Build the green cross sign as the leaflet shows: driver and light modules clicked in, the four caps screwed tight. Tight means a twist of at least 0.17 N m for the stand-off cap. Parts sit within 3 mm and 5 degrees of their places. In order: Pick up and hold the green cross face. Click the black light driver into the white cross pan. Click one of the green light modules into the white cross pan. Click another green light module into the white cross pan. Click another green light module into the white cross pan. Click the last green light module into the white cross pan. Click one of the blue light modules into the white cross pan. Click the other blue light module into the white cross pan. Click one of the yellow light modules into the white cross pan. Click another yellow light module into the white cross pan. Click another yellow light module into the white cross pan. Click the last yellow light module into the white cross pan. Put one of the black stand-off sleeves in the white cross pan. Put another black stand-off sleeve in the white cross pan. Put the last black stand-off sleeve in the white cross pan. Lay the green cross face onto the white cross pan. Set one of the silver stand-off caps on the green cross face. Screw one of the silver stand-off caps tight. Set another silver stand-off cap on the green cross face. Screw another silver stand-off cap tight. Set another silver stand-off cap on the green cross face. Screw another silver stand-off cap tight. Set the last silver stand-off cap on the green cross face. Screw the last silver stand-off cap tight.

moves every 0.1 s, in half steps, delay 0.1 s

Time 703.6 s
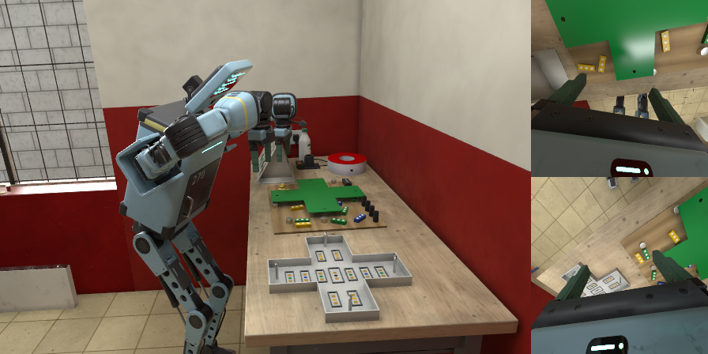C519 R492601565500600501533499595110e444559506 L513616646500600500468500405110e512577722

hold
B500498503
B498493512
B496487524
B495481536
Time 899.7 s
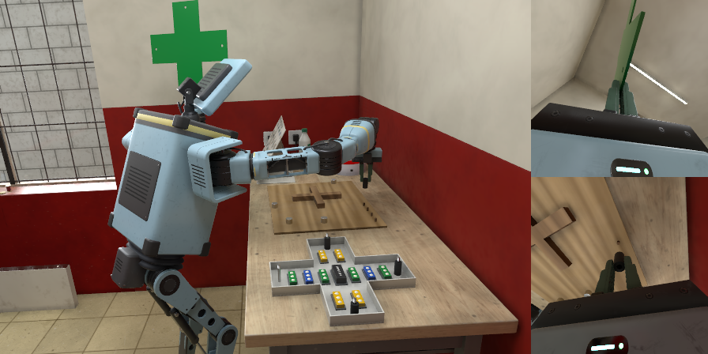C519 R592635611500600500599500486018e545591550 L416542705503400509469491405004e421662660

B487485501
B484482502
B482480502
B481479502
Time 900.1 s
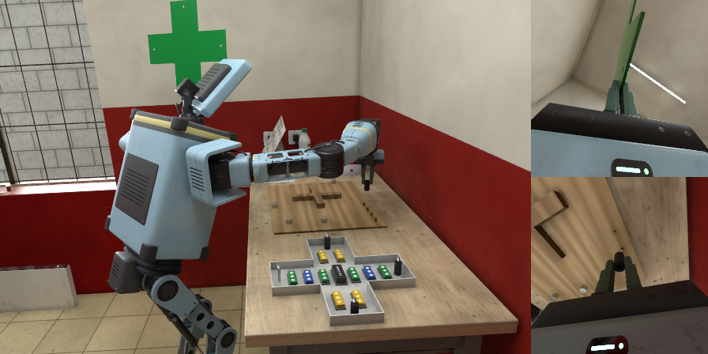C519 R592635603500600500599500486018e546591540 L416542696503400509470491405004e421662650

B479476503
B477474503
B475472503
B474471503
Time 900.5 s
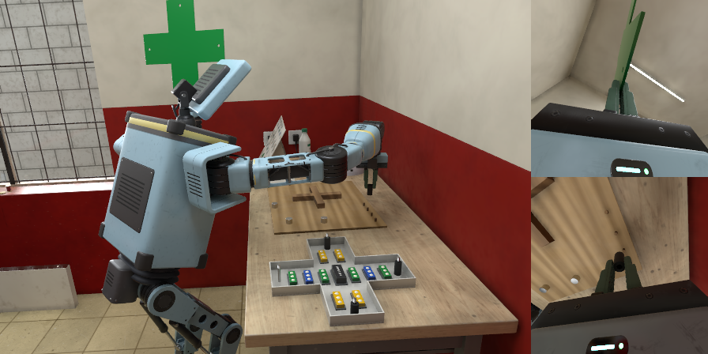C519 R592635590500600500599500487018e546591527 L415542682503400509471491405004e420662635

B472469503
B471467503
B469465504
B468464504
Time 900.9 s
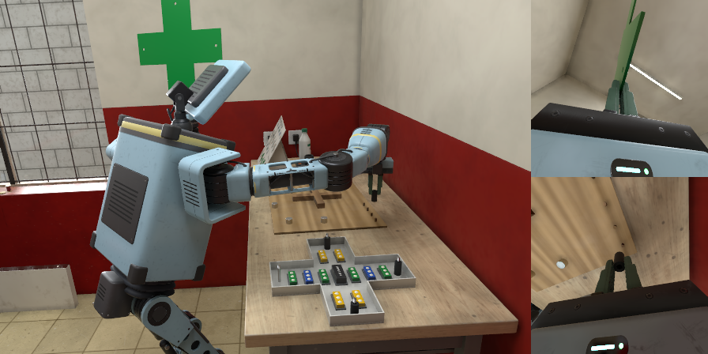C519 R592635573500600500599500488018e547591509 L414542664503400509471491405004e420662616

B467463504
B467463504
B466462504
B465461504
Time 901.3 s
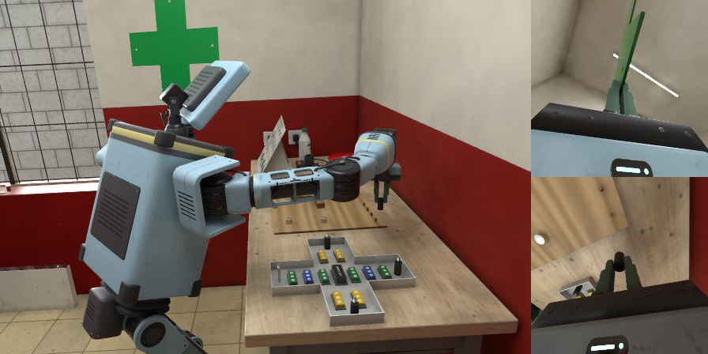C519 R593635554500600500599500489018e548591489 L413542642503400509473491404004e420662595

B465460504
B465460504
R500500500 B464460504
B464460504
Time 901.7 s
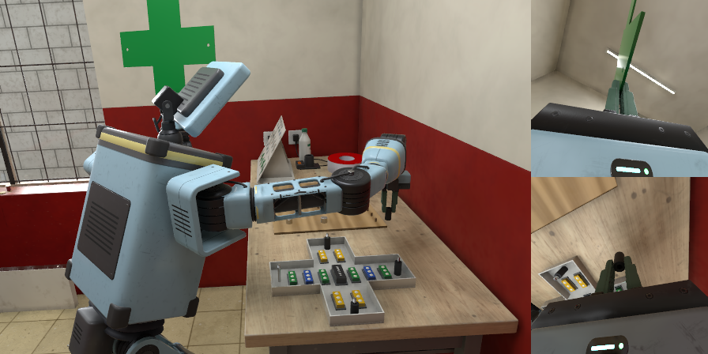C519 R593635533500600500600500490018e550591467 L413542618503400509474491404004e420662572

B464460504
B465460504
B465460504
B466461504
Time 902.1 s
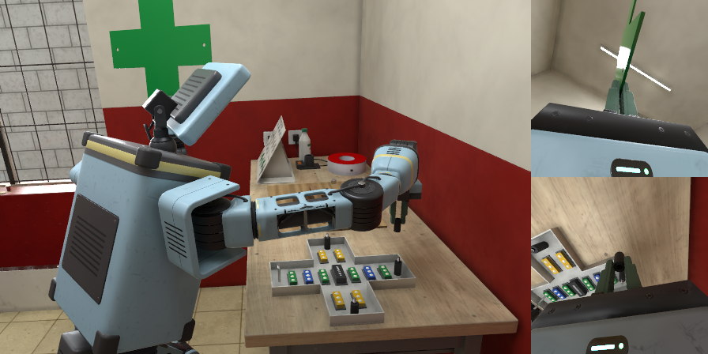C519 R594635511500600500600500492018e552591446 L413542595502400509475491404004e421662548

B466462504
B467463504
B468464503
B469466503
